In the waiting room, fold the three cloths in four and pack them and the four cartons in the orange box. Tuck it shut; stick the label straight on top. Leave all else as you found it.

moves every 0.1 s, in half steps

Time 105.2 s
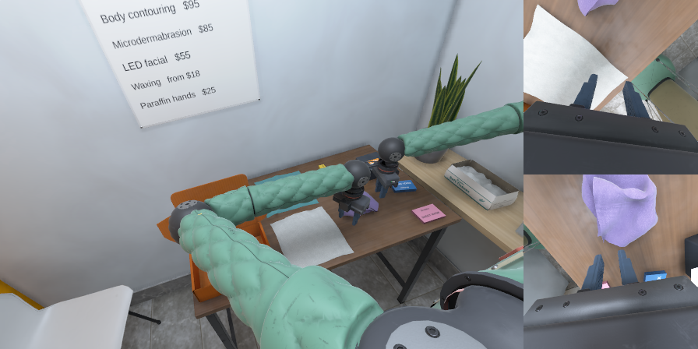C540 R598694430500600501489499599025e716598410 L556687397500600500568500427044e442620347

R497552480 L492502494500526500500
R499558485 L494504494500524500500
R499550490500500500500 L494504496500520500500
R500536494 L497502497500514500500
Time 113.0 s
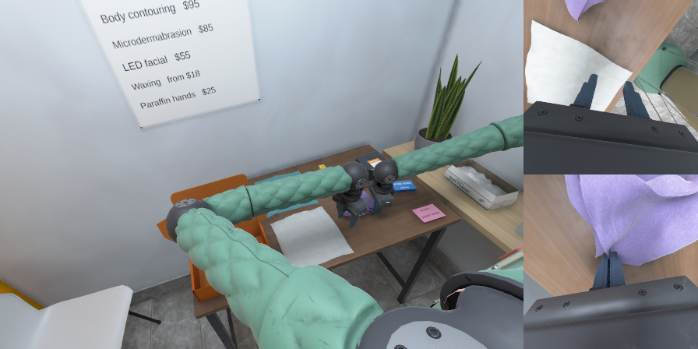C540 R597716428500600500492500600002e711608411 L555688396500600499554500416044e441618346

R499500496
hold
hold
R499498498
hold
R499500498
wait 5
R501490497
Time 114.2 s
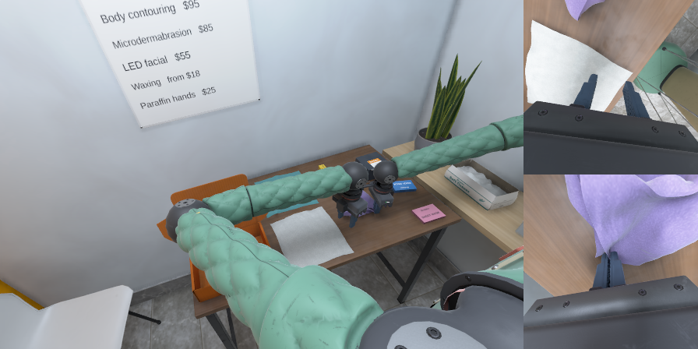C540 R597716428500600500491500600002e711608411 L555688396500600499554500416044e441618346

R504480499
R505468502502500499500
R510462505502498499500
R513464506500496500500
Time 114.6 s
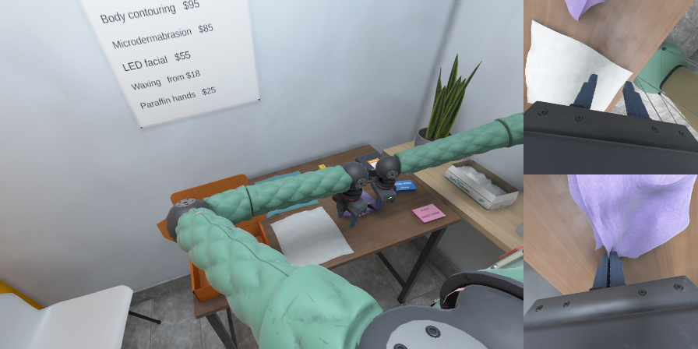C540 R599710429500600500491500600002e713606410 L555688396500600499554500416044e441618346

R518468509500494500500
R523472511500492500500
R525478512500490500500
R528480514500490500500
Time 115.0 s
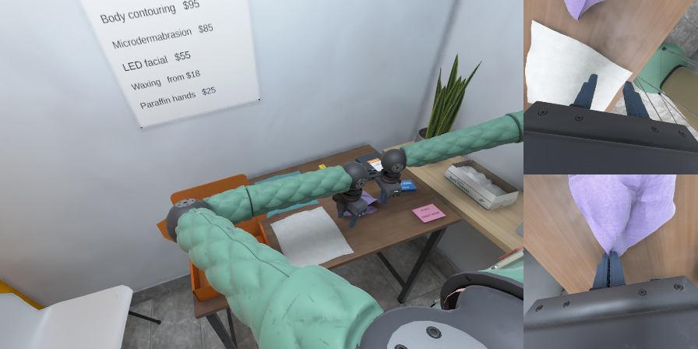C540 R604705432500600500484500599002e718602408 L555688396500600499554500416044e441618346

R533482516500490500500
R538482517500490500500
R540484518502490499500e519484489
R543486519502490499500e519482489
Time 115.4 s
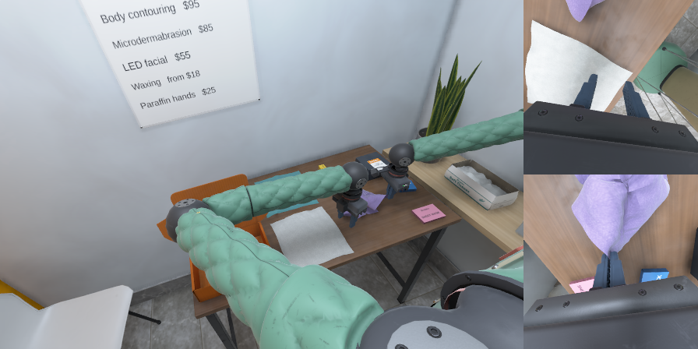C540 R612702436500600501477499597002e724599404 L555688396500600499555500416044e441618346

R545488520500488500500
R548490522500490500500
R545492520500490500500
R538494517
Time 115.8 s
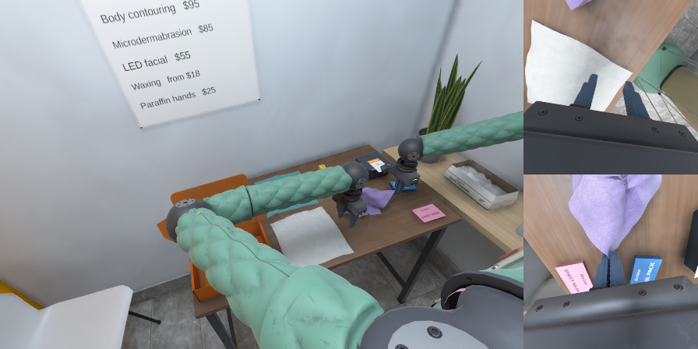C540 R621701440500600500470500595002e730596400 L555688396500600499554500416044e440618346

R525494510499496498500
R515496506
R504496501502498499500
hold
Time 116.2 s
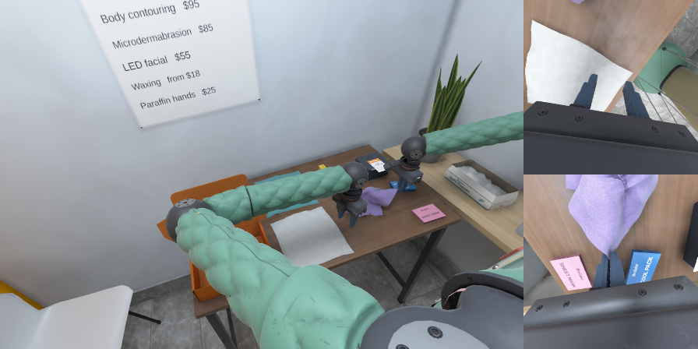C540 R624701442500600500469500595002e732595398 L555688396500600499554500416044e440618346

hold
hold
hold
L512498504502502499500
L526500514
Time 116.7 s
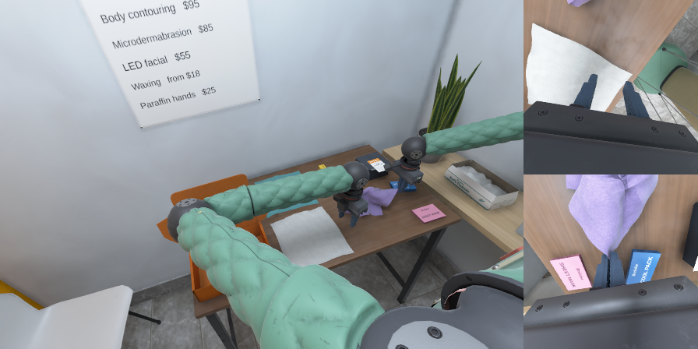C540 R624701442500600501469499595002e732595398 L557688397500600500554500416044e441618347

L545502525500504500500
R499498498 L559502535500506500500
L571502541500506500500
L572504543502506499500
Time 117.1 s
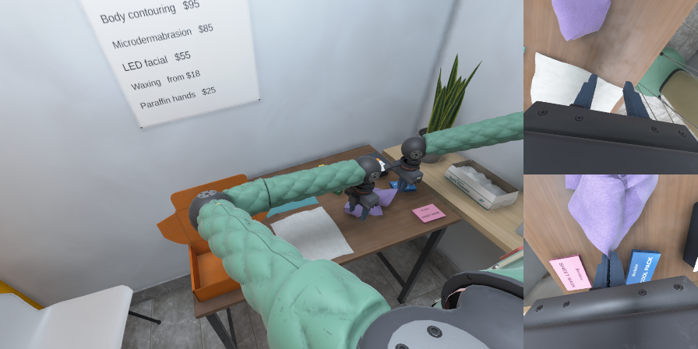C540 R624701442500600501469500595002e732595398 L569690405500600500551500414044e452620355

L571504541502506499500e575506550
L564504537502506499500
L550500529502506499500
L534500518
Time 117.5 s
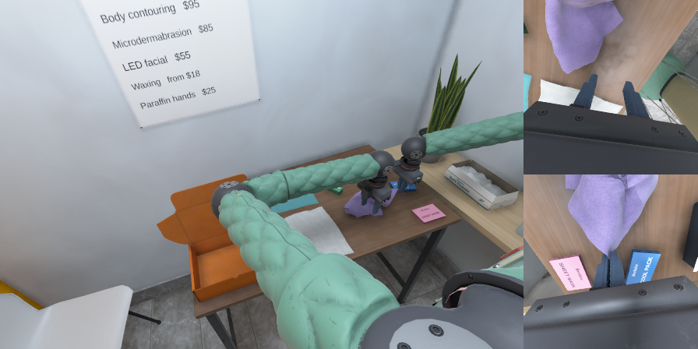C540 R624701442500600501469499595002e732595398 L582691412500600500547500412044e465621363

L518498509
hold
hold
hold
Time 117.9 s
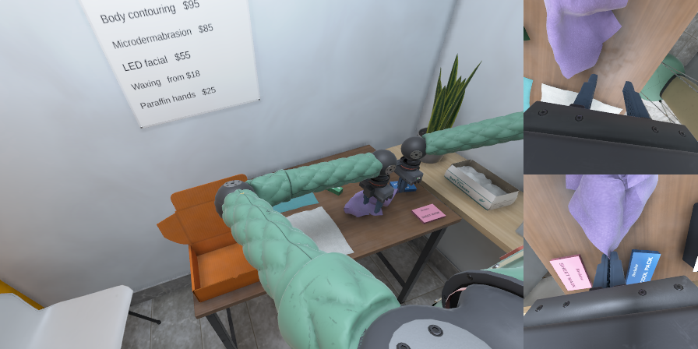C540 R624701442500600501469499595002e732595398 L583691413500600501547500412044e467621364

R499496498498500501500 L502498499500496500500
R499496498495500504500 L503500501500490500500
R499496498491500505500 L505502502500484500500
R499498498489500506500 L506502504500478500497
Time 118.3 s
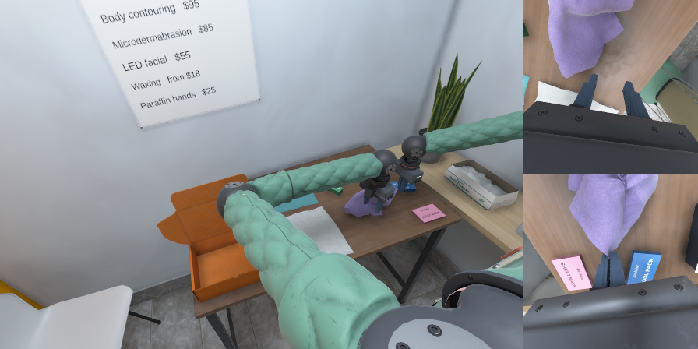C540 R624701442498600496469503595002e732595398 L584692414500600500554500416044e468623364

R499498496489500506500 L509504507500474500500
R499498496488500508500 L510506509500472500500
R499496498488500508500 L511506509500472500500
R499496498488500508500 L512506511500472500500
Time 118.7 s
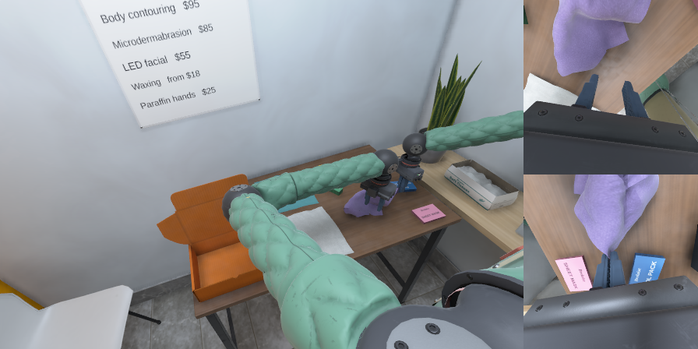C540 R624701442492599488468509594002e733595397 L587693416500600500570500428041e471626365

R499496496488500508500 L512508511500470500500e526512508
R499496498486500509500 L512510511500470500496e525514506
R499496498488500508500 L515510512500472500500
R499496496489500506500 L516510516500472500500
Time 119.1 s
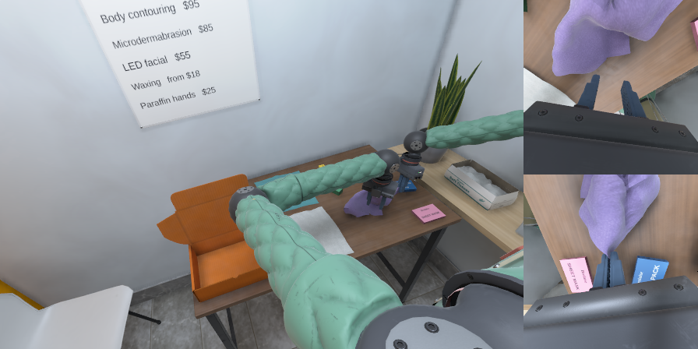C540 R624701442486597479468515593002e733595397 L590696419500600499583500444037e475629365

R499496498491500505500 L519510517500472500500
R499496498491500505500 L522512520502472499500
R499496498489500506500 L524512521502472499500
R499498498490500508500 L522512520500470500497
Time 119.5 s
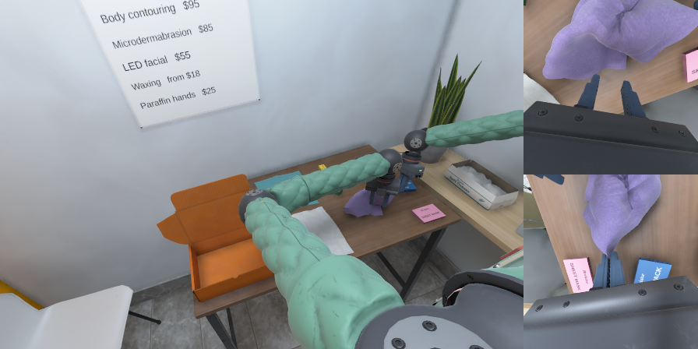C540 R624701442482594472467521592002e733596397 L594699424500600500593500463037e481633366

R499498498492500507500 L519516517500470500500
R499498496491500505500 L515520514501472502500
R499496496493500505500e487504511 L510524509503476501500
R499496496495500504500 L508528504502482499500
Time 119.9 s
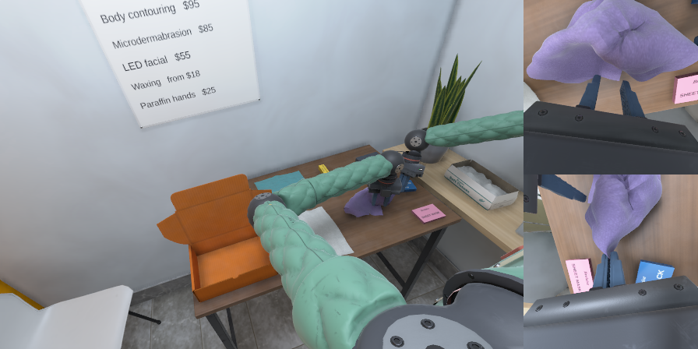C540 R624701442478592467466524591002e733597397 L597704427499600500598500481034e487637366

R499494496496500501500 L502538499500490500500e520520497
L499544498500496500500e518516498
L499540498
L497528499
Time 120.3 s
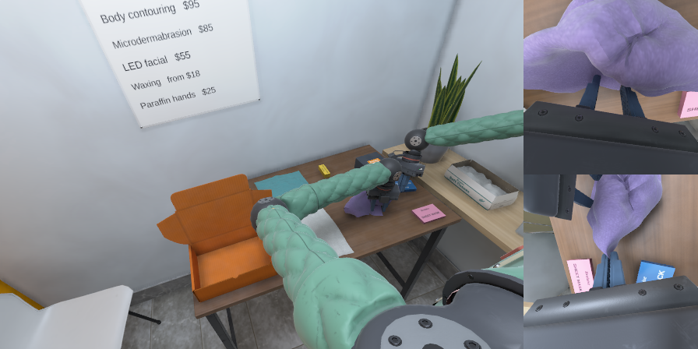C540 R624701442478591466466526590002e732596397 L598713427499600500599500484034e489640365

L499514496
hold
hold
hold
L497498499
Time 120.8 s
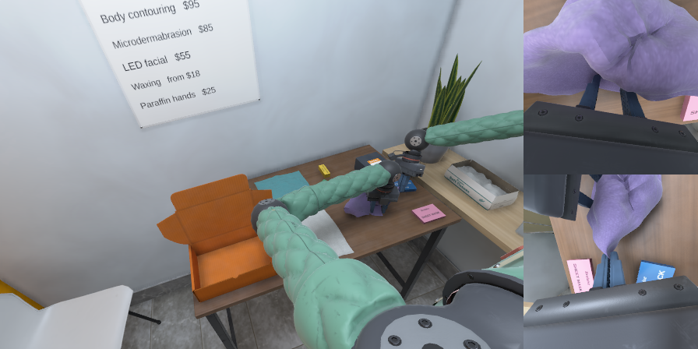C540 R624701442478591466466526590002e732596397 L598714427500600500599500484034e489642364

L495500498
L495502498
L497504497
L497504499
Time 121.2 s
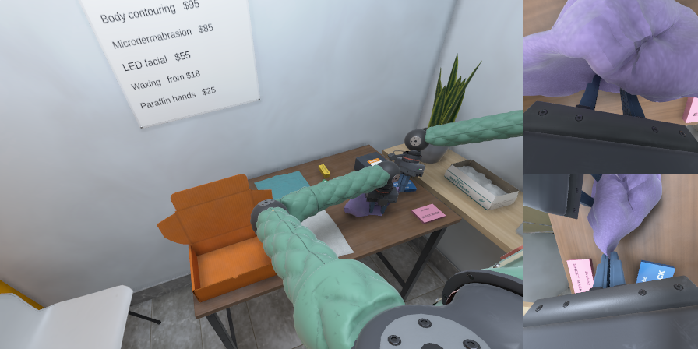C540 R624701442478591466466526590002e732596397 L597715427500600500599500484034e489642364

L499504498
L499504498500500500497
hold
hold
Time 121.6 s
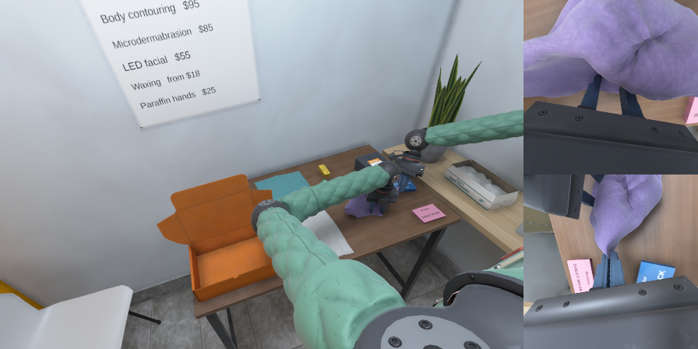C540 R624701442478591466466526590002e732596397 L597715427499600500599501484031e489642364

hold
hold
hold
L499504496501500497495
L501502496
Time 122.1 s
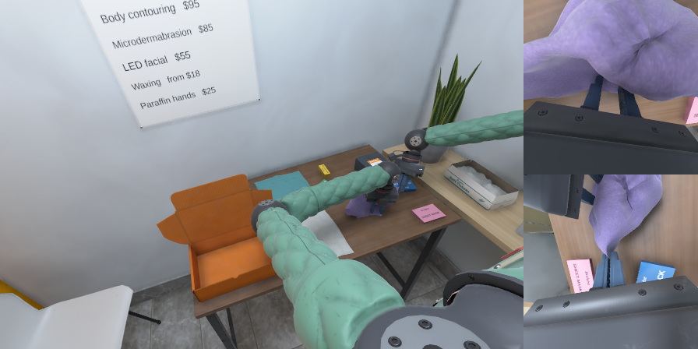C540 R624701442478591466466526590002e732596397 L597715427500600500599501484026e489642364

hold
hold
L501502497500500500494
hold
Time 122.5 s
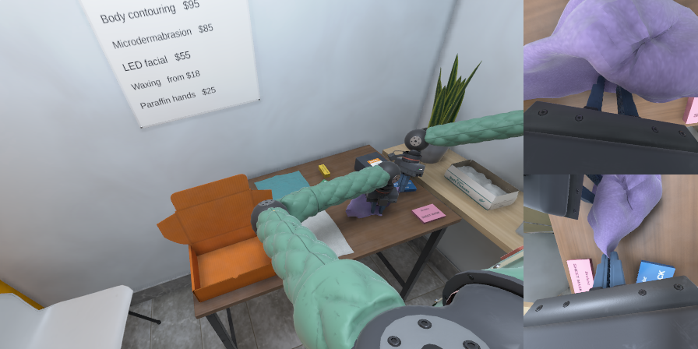C540 R624701442478591466466526590002e732596397 L597715427499600501599501484021e489642364

hold
L501502496499500498500
L501504496499500498494
hold
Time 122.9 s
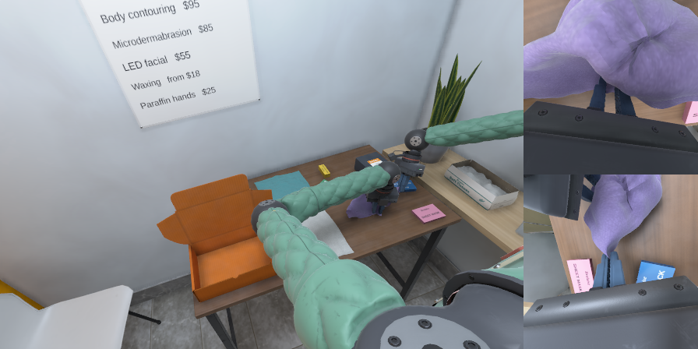C540 R624701442478591466466526590002e732596397 L597715427499600500599501484015e489642364

L501502497
hold
L501504497499500498495
L501504496
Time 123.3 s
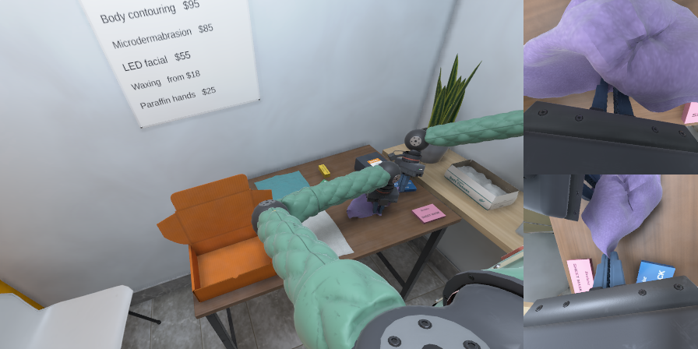C540 R624701442478591466466526590002e732596397 L598715427500600500599500484011e489642364

L501502496
L501502496500500500500
L501504496500500500496
hold
L501502497499500498503
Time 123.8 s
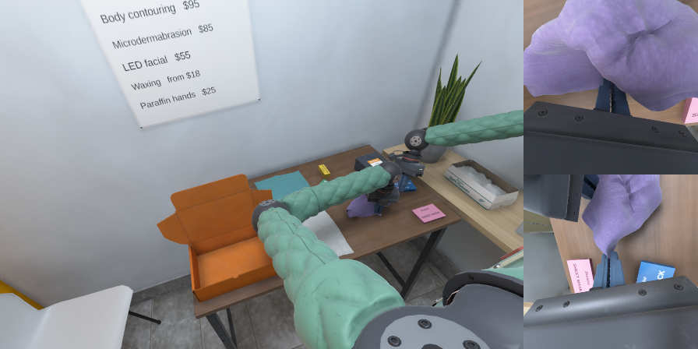C540 R624701442478591466466526590002e732596397 L598715427499600500599501484004e489642364

hold
L501502497500500500495
L501504496
hold
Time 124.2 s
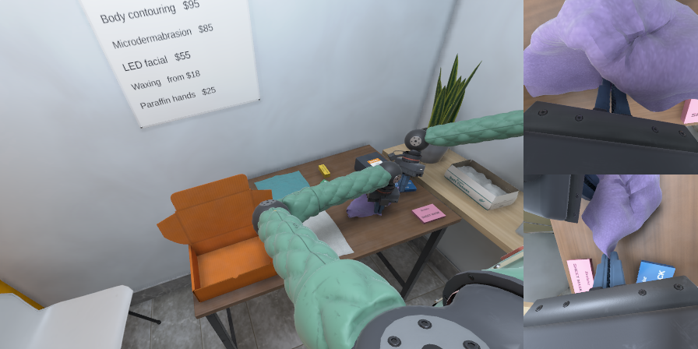C540 R624701442478591466466526590002e732596397 L598715427499600500599501484002e490642364

L501502496
hold
hold
hold
L499504498
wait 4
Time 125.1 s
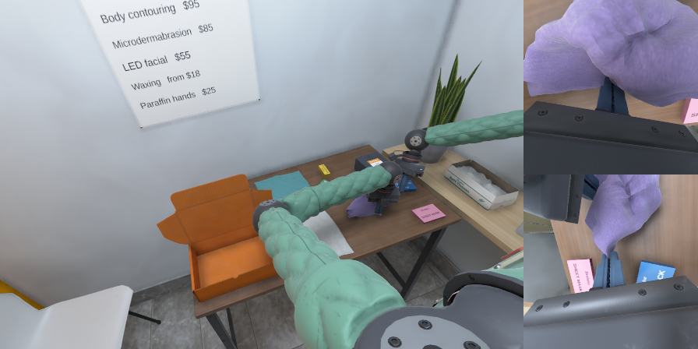C540 R624701442478591466466526590002e732596397 L598715427499600500599501484001e490642364

R499494498 L496496495499504498500
R499490496502500499500 L494488494499510498500
R499484496504500499500 L489474493499518498500
R501478496505500496500 L484462491500524500500
